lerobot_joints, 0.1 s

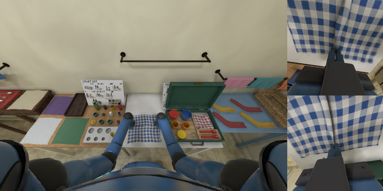R joints -12 6 77 0 -81 -78, 488 -137 13, 1 0 -100, 100 0 1, 2. L joints -14 7 76 0 -82 -76, 487 122 14, 0 0 -100, -100 0 0, 8. Torso joints 791. Base. Head 0 50. Camera 149 0 932, 62 0 -78, 0 -100 0
{"right_j1.pos": -11.6, "right_j2.pos": 6.4, "right_j3.pos": 77.0, "right_j4.pos": -0.3, "right_j5.pos": -81.5, "right_j6.pos": -78.4, "right_grip.pos": 2, "left_j1.pos": -13.7, "left_j2.pos": 7.1, "left_j3.pos": 76.2, "left_j4.pos": -0.3, "left_j5.pos": -81.7, "left_j6.pos": -76.1, "left_grip.pos": 8, "t1.pos": 791.0, "forward.pos": 0.0, "left.pos": 0.0, "turn_left.pos": 0.0, "pan.pos": 0.1, "tilt.pos": 50.1}

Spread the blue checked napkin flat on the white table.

{"right_j1.pos": -11.5, "right_j2.pos": 6.6, "right_j3.pos": 76.2, "right_j4.pos": -0.2, "right_j5.pos": -80.8, "right_j6.pos": -78.5, "right_grip.pos": 1, "left_j1.pos": -13.6, "left_j2.pos": 7.3, "left_j3.pos": 76.1, "left_j4.pos": -0.1, "left_j5.pos": -81.9, "left_j6.pos": -76.3, "left_grip.pos": 9, "t1.pos": 790.7, "forward.pos": 0.0, "left.pos": 0.2, "turn_left.pos": 0.0, "pan.pos": 0.0, "tilt.pos": 50.1}
